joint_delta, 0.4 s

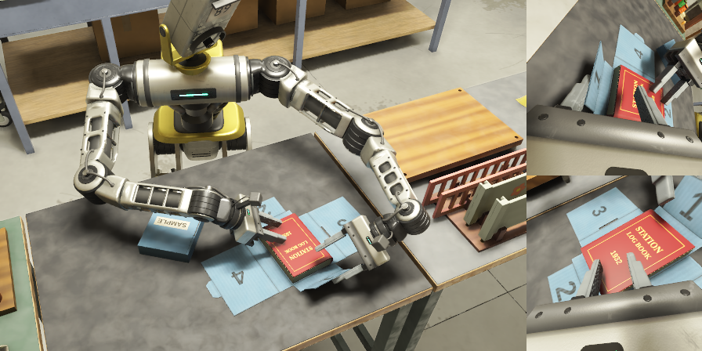R joints 74 7 -74 77 -81 53 -36, 456 183 844, -6 80 -59, 100 8 0, 40. L joints 76 46 -63 46 -53 89 -54, 571 283 860, 9 -82 -56, -83 -38 42, 68. Torso joints 252. Base. Camera 1224 46 1804, -70 9 -70, 11 99 2

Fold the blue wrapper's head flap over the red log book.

R497496489492492504501500 L452521504548514471504499 B500500500
